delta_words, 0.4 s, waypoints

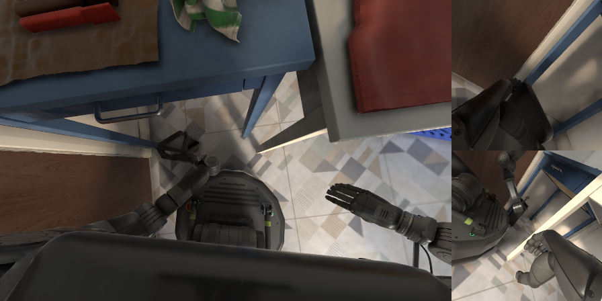R 351 533 -128, -19 98 10, -87 -21 45, 50, tips 15 14 124, 21 79 125, 4 79 125, -13 79 122, -27 82 110. L -276 669 97, -51 24 83, 86 1 52, 96, tips 15 26 116, 21 -117 117, 5 -116 120, -12 -115 117, -29 -110 98. Base. Head 5 55. Camera 971, -5 100 8, 100 5 0

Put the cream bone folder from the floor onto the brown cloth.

R right 0t500500500i500500500m500500500r500500500l500500500 L right 4 near 11 cw 8t496483506i500521507m500514502r501512504l500500500 B500500500
